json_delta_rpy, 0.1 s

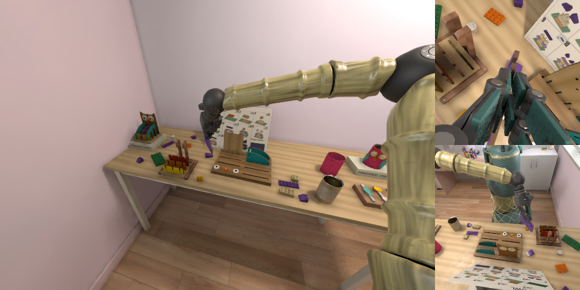R 770 -49 236, 56 10 -82, 20 -98 1, 5. Base. Head -8 33. Camera 139 -13 571, 83 -11 -54, -14 -99 0

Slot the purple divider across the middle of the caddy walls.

{"arm": {"position": {"x": 4.1, "y": 19.0, "z": 5.7}, "rotation": {"roll": 0.0, "pitch": 0.1, "yaw": -4.1}, "grip": 0.00}}
